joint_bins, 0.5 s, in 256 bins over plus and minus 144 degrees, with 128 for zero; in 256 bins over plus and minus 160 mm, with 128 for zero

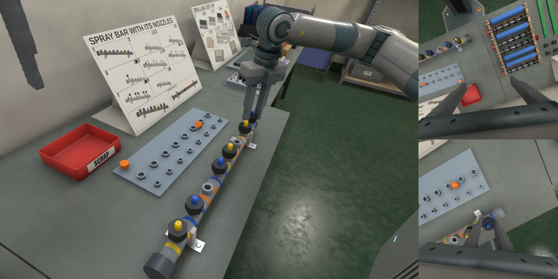R joints 86 64 -80 120 -88 97 81, 503 -349 89, 0 0 -100, -41 -91 0, 33. L joints 125 37 -103 92 -62 98 -126, 594 220 320, 0 0 -100, 0 100 0, 128. Torso joints 561. Base. Camera 243 244 470, 45 -65 -61, -77 -63 10

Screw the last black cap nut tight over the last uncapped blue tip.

129 128 127 128 128 128 170 0 128 128 128 128 128 128 128 255 127 128 128 128
